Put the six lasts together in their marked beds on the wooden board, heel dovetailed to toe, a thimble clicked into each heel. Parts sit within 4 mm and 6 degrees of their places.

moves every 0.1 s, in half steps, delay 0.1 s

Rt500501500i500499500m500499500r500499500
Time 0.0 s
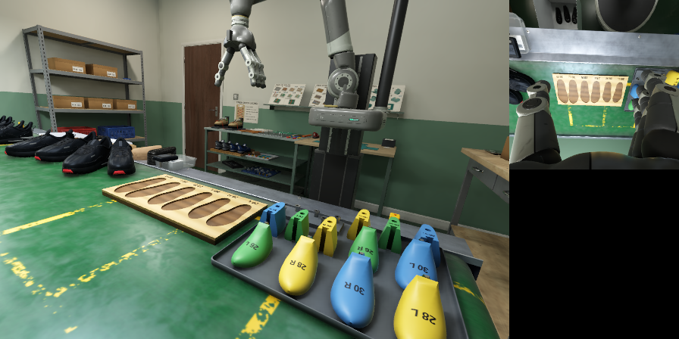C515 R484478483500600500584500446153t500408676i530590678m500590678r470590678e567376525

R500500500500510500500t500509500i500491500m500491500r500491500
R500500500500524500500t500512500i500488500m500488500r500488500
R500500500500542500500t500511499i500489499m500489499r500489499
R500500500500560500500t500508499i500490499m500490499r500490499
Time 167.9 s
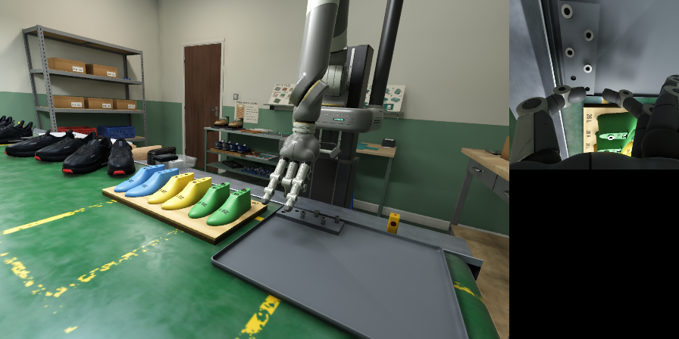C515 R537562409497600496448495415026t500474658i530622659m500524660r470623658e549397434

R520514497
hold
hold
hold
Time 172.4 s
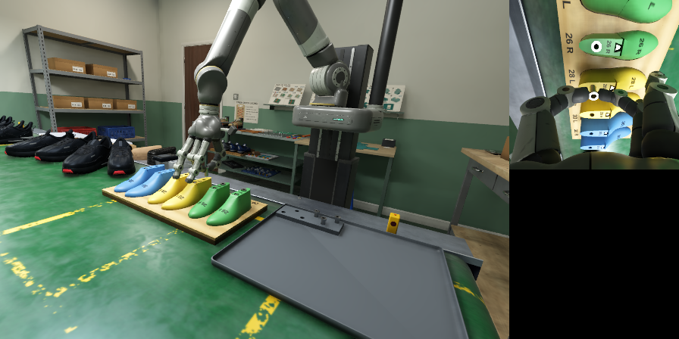C515 R463552438498600496447495415012t500480658i530602674m500516660r470595676e508399470

R498500500
hold
hold
hold
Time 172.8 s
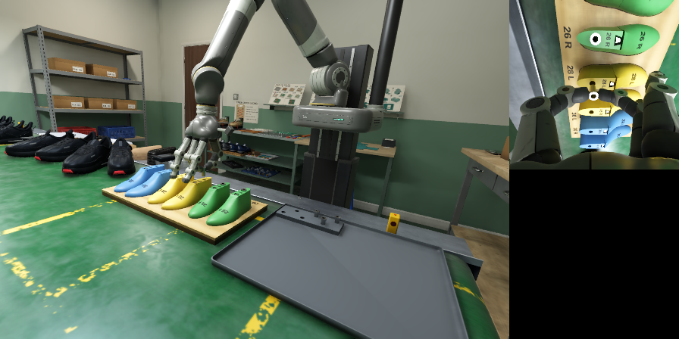C515 R463552438497600496447495415012t500480658i530602674m500516660r470595676e508400470

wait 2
R502508500
R502518498
R502520500
R500516500
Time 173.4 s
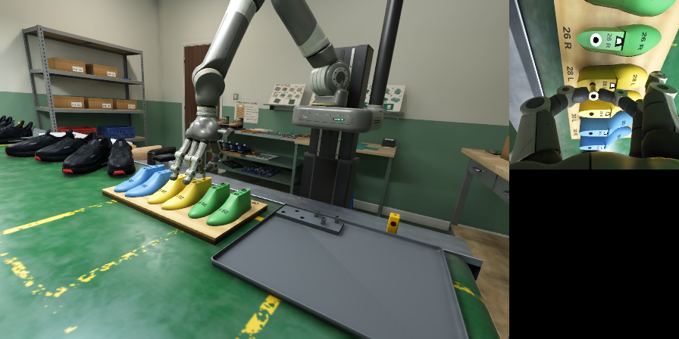C515 R463555438497600496447495415012t500480658i530602674m500516660r470595676e507401469

R500508500
hold
hold
R500508500t500502499i500503498m500496498
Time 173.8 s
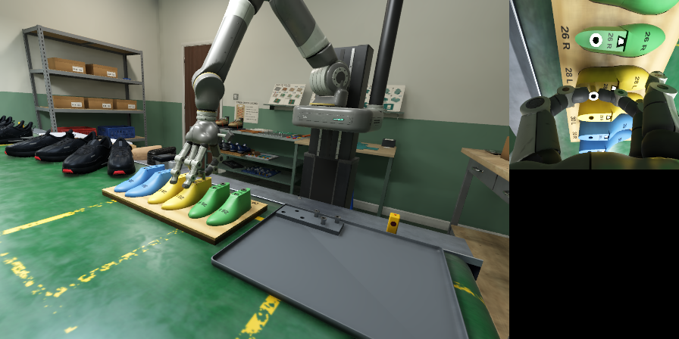C515 R463557438497600496447495415012t500480658i530602674m500516660r470595676e506402468

R500512500t500500499i500501500m500499500
R500510500t500498500m500501500
Rt500497500m500503500
Rt500496500m500504500
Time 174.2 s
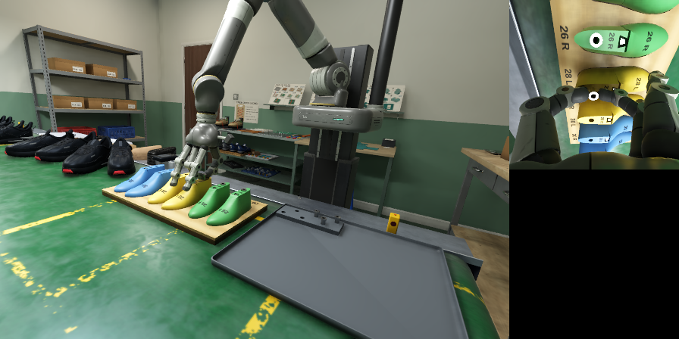C515 R463559438497600496447495415015t500479658i530602674m500517661r470595676e505403468

R500498500t500494500i500507496m500507499r500509496
R496490494t500496500i500513491m500506500r500516491
R491484486t500498500i500511492m500504500r500517491
R487494479i500510493r500516490
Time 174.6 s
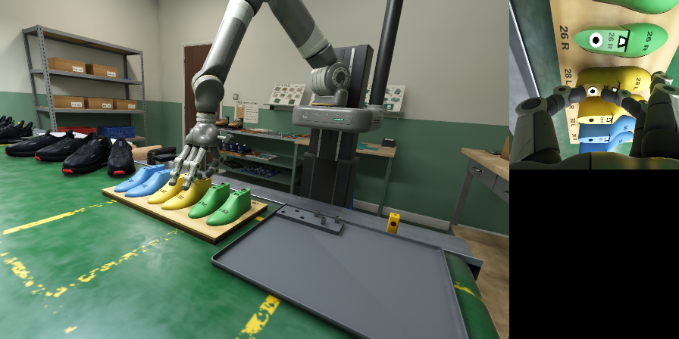C515 R462557437497600496447495415026t500474658i530610669m500523660r470605671e506403468

R483508475i500511491r500514490
R487518481i500510491r500511491
R494520490r500508493
R498522494i500503497
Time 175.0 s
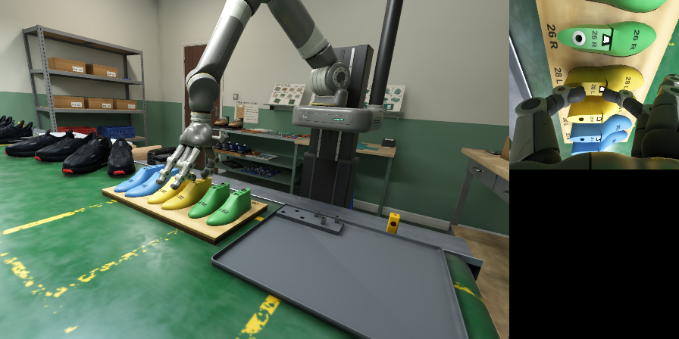C515 R460558433497600496447496415026t500474657i530619662m500524660r470621660e504406465

R496526492498498500500i500506495
R496524492t500500503r500501499
Rt500501504
Rt500501505
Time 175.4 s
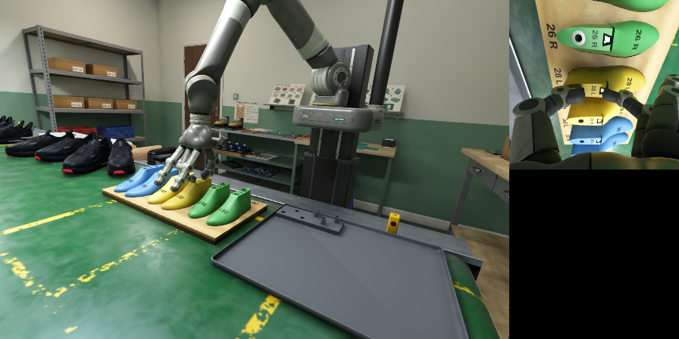C515 R460559433498600497447496415027t500473654i530623659m500524660r470624657e504406464

R496522492t500501506
R496520492
R496504492t500502507
R502484492
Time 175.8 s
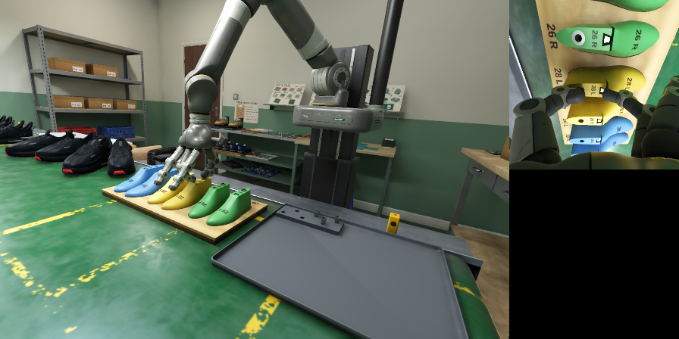C515 R459558433498600497447497415028t500473657i530624657m500524660r470624657e504406464

R527466489t500502505
R559452487t500501500
R587464482t500500497
R601488479
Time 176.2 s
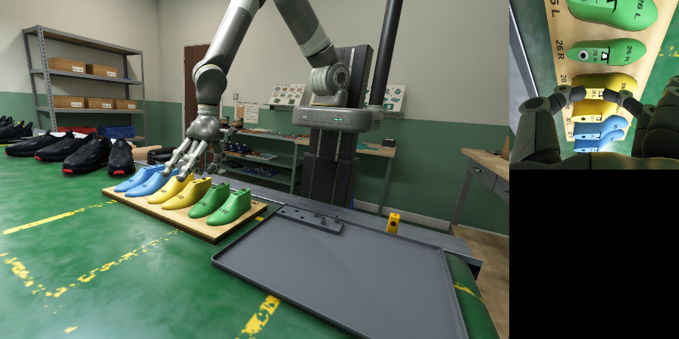C515 R471551429497600495448494415026t500475661i530624657m500524660r470624657e513397465

R607502477
R609502477
R609500477
R607502477
